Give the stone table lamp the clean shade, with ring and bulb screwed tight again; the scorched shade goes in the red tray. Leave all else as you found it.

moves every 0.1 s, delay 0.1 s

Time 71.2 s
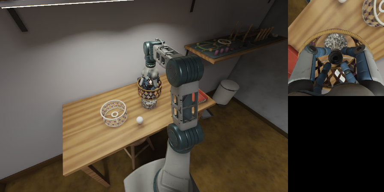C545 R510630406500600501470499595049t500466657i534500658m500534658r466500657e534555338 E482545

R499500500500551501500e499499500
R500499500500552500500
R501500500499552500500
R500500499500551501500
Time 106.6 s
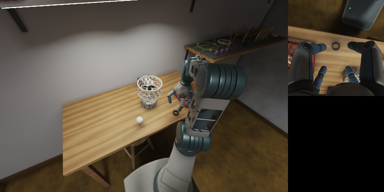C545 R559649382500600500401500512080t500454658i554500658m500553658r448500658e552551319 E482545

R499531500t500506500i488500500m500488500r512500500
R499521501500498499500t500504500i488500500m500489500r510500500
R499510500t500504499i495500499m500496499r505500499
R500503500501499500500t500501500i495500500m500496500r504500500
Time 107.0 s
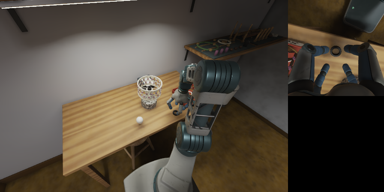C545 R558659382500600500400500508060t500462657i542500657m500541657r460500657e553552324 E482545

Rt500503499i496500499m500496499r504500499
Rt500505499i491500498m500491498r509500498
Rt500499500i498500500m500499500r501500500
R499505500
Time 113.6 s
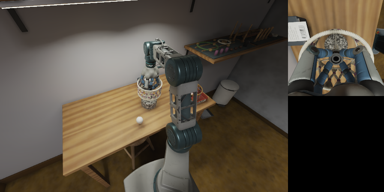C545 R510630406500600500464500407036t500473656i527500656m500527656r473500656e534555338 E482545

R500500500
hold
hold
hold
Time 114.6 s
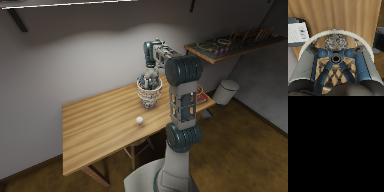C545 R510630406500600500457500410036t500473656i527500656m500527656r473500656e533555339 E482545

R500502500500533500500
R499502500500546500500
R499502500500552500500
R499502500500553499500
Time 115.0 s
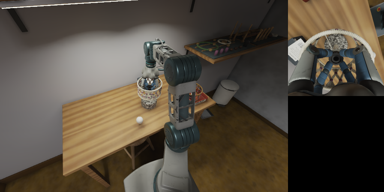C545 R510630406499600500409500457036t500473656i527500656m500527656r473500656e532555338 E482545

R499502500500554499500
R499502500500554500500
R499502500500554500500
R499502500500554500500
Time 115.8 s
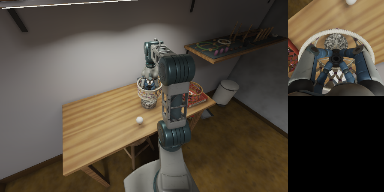C545 R510630406500600500448500585036t500473656i527500656m500527656r473500656e526554337 E482545

R499502500500554500500
R499502500500554500500
R500502500500554500500
R500502500500554500500
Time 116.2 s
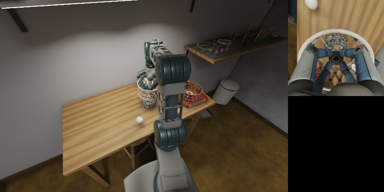C545 R510631406500600501523499597036t500473656i527500656m500527656r473500656e523553336 E482545

R500502500500554500500
R500502500499554500500
R500502500500554500500
R500502500500554500500
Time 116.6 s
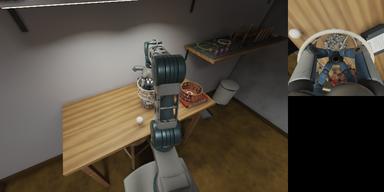C545 R510631406500600500585500553036t500473656i527500656m500527656r473500656e519554335 E482545

R500502500500554500500
R500502500500553501500e496500500
R500502500500553500500
R500502500500554500500
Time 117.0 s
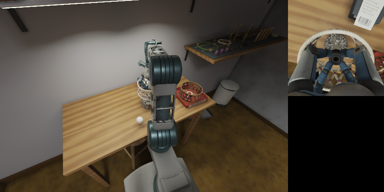C545 R510631406500600500595500470036t500473656i527500656m500527656r473500656e516554335 E482545

R500502500500554500500
R500502500500550500500
R500502500500533500500
hold
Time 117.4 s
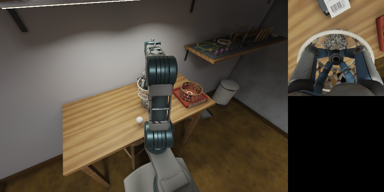C545 R510631406500600500564500423036t500473656i527500656m500527656r473500656e514554335 E482545

hold
hold
R500500500
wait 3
R500501500500499500500t500511496i480500491m500479490r520500491
R500502500500497500500t500502500i497500499m500496499r503500499
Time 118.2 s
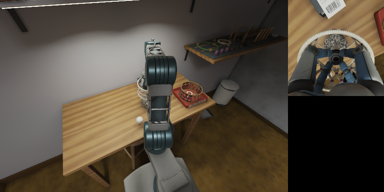C545 R510631406500600500563500423036t500473656i527500656m500528656r473500656e514554335 E482545

R500501500500494500500t500498500i502500500m500502500r498500500
R500501500500489500500t500497500i503500500m500503500r497500500
R500501500500473500500
R500501500500456500500
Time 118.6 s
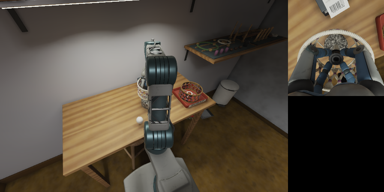C545 R510631406500600500578500437042t500470656i531500656m500531657r470500656e515554335 E482545

R500499500500447501500
R500499500500446501500m500501500r499500500
R500499500500446500500t500498500i501500500r498500500
R500499500500446500500m500501500
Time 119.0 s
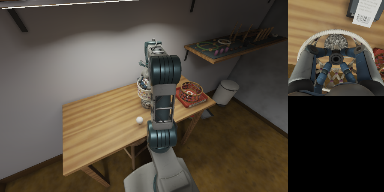C545 R510631406500600500599500510044t500469656i531500656m500532657r469500656e517554335 E482545

R500499500500446500500t500498501i502500501m500502501r498500501
R501499500500446500500i502500501
R500500500500446500500t500499501i502500501r498500501
R500500500500447500500t500499500m500501500
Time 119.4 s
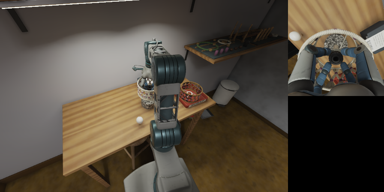C545 R510631406500600500562500578047t500467657i533500657m500533657r467500657e521553336 E482545

R500500500500447500500t500499500m500501500
R500500500500446500500i501500500
R500500500500446500500
R500500500500446500500
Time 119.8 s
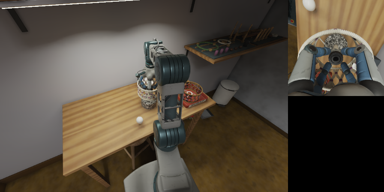C545 R510631406500600501489499599049t500466657i534500657m500534657r466500657e524554336 E482545

R500500500500446500500
R500500500500446500500
R500500500500446500500
R500500500500446500500
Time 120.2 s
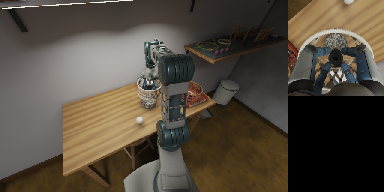C545 R510631406500600500421499562049t500466657i534500657m500534657r466500657e527554337 E482545

R500500500500446500500
R500500500500447500500
R500500500500447500500
R500500500500446500500
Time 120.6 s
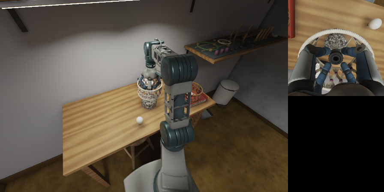C545 R510631406500600500401500488049t500466657i534500657m500534657r466500657e530554337 E482545

R500500500500446500500
R500500500500446500500
R500500500501446500500
R500500500501450500500
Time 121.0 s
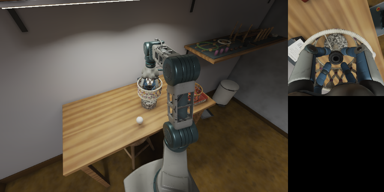C545 R510631406500600500447500415049t500466657i534500657m500534657r466500657e532555338 E482545

R501500500500468500500
R500500500500488500500
hold
hold
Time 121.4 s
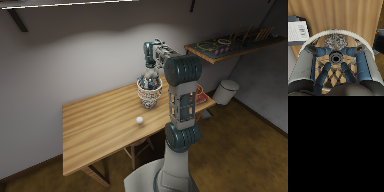C545 R510631406500600500464500407049t500466657i534500657m500534657r466500657e533555338 E482545

hold
R500500500500501500500t500504500i495500500m500495500r505500500
hold
R500500500500502500500t500504500
R500500500500502500500t500504500i495500500m500495500r505500500
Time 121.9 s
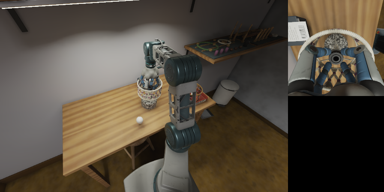C545 R510631406500600500463500407042t500470657i530500657m500530657r470500657e533555338 E482545

R500500500500502500500t500504500i500500501m500496500r504500500
R500500500500506500500t500504499i493500498m500493498r507500498
R500500500500524500500t500512494i480500490m500481491r519500491
R500500500500543500500t500513493i477500488m500479489r521500489
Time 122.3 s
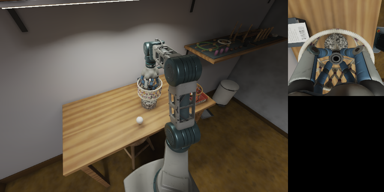C545 R510631406500600500455500411038t500471658i529500658m500528658r472500658e532555338 E482545

R500500500500552500500t500512494i479500490m500480490r520500490
R500500500500554500500t500514494i477500489m500478489r522500489
R500499500500555500500t500519491i470500484m500471484r529500484
R500499500500555500500t500521490i467500482m500468482r532500482
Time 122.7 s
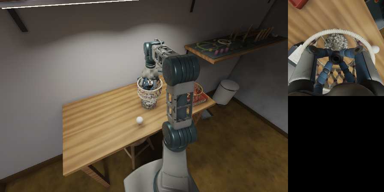C545 R510631406500600501403500475036t500472656i528500657m500527657r473500657e530554337 E482545

R500499500500555500500
R500499500500554500500i467500481e497500500
R500499500500554500500
R500499499500555500500
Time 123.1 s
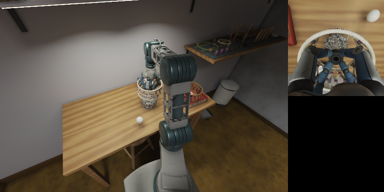C545 R510631406500600501410500543035t500473656i528500657m500527657r474500657e528554337 E482545

R500499499500555500500
R500499500500554500500
R499499500500554500500
R499499500500555500500
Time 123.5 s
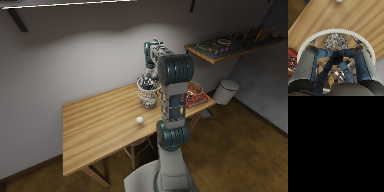C545 R510631406500600501468500595035t500473656i527500657m500527657r473500657e525554336 E482545

R499499500500555501500t500520490i468500482m500469482r531500482
R499499500500554501500
R499499500500554500500
R499499500500554500500
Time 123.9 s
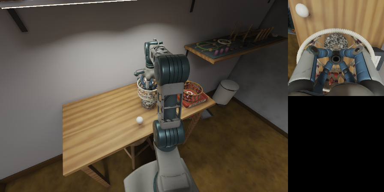C545 R510631406500600500546500589035t500473656i527500657m500527657r473500657e521554336 E482545

R499499500500554500500
R499499500500555500500i467500481m500468481r532500481
R499499500500555500500
R499499500500554500500
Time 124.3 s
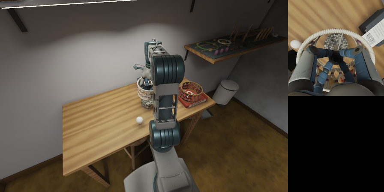C545 R510631406500600500596500529035t500473656i527500657m500527657r473500657e518554335 E482545

R499499500500554500500
R499499500500555500500
R500499500501555500500
R500499500501551500500
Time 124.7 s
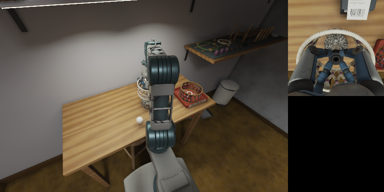C545 R510631406500600500587500451035t500473656i528500657m500527657r474500657e514554335 E482545

R500499500500532500500
R500499500500512500500
hold
hold
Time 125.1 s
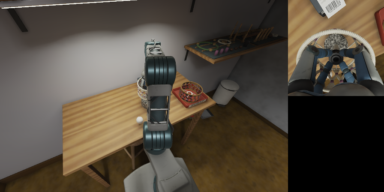C545 R510631406500600500563500422035t500473656i528500657m500527657r474500657e513554335 E482545

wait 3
R500498500
hold
hold
R500498500500499500500t500510496i482500492m500483492r517500492
R500498501500497500500t500499500i501500500m500499500r501500500
R500498501500494500500t500498500i502500500m500502500r498500500
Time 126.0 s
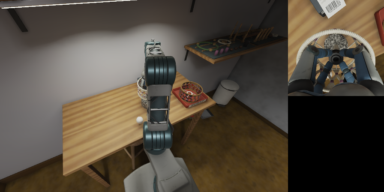C545 R510631406500600500564500423037t500472656i528500657m500528657r473500657e513554335 E482545

R500498500500488500500t500497500i504500500m500503500r497500500
R501499500500472500500
R501500500500456500500t500498500
R501500500500448501500
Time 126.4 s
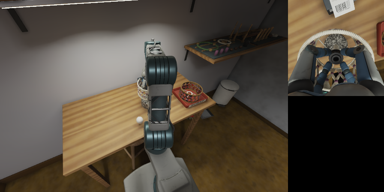C545 R510631406500600500588500453043t500469656i532500657m500531657r469500657e515554335 E482545

R500500500500446501500t500500499
R500500500500446500500t500501500
R500500500500446500500
R500500500500446500500t500500501m500502500r498500500
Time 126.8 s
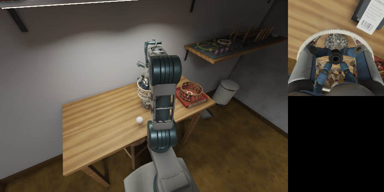C545 R510631406500600500592500539043t500469656i532500657m500531657r469500657e518554335 E482545

R500500500500446500500t500499501i501500500e512499501
R500500500500446500500m500502500r498500500
R501500500500447500500t500498500m500502500r498500500
R500500500500447500500t500498500i501500500
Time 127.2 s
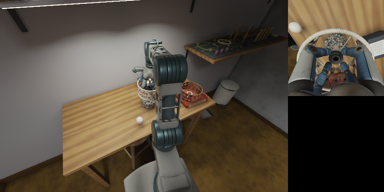C545 R510631406500600501546499589046t500468657i533500657m500533657r467500657e522554336 E482545

R500500500500446500500
R500500500500446500500
R500500500500446500500
R500500500500446500500
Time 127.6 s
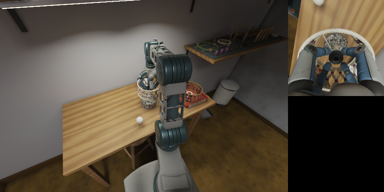C545 R510631406500600501469499595048t500467657i534500657m500534657r466500657e525554336 E482545

R500500500499446500500
R500500500500446500500
R500500500500446500500
R500500500500447500500
